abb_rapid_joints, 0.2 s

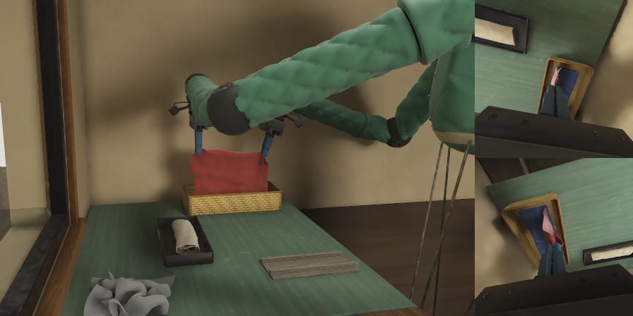R joints 29 42 -36 116 50 -93 8, 707 -220 202, 23 18 -96, -62 79 0, 2. L joints 65 12 -69 73 61 -96 -87, 886 -75 221, 0 0 -100, 62 -79 0, 3. Torso joints 823. Base. Camera 141 1219 467, 41 -89 -18, -91 -42 1
T_ROB_R: MoveAbsJ [29.3,41.5,-36.3,116.2,50.4,-92.6,8.3], vmax, fine, tool0;
T_ROB_R: g_MoveTo 2.0;
T_ROB_L: MoveAbsJ [64.9,11.6,-68.8,73.0,61.3,-96.4,-86.9], vmax, fine, tool0;
T_ROB_L: g_MoveTo 2.8;
Set_torso [823.2];
Set_base [0.0,0.0,0.0];

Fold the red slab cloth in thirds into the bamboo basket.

T_ROB_R: MoveAbsJ [29.1,41.6,-36.4,116.3,50.0,-92.2,8.2], vmax, fine, tool0;
T_ROB_R: g_MoveTo 3.4;
T_ROB_L: MoveAbsJ [64.6,12.0,-68.7,73.6,61.2,-96.0,-86.9], vmax, fine, tool0;
T_ROB_L: g_MoveTo 4.0;
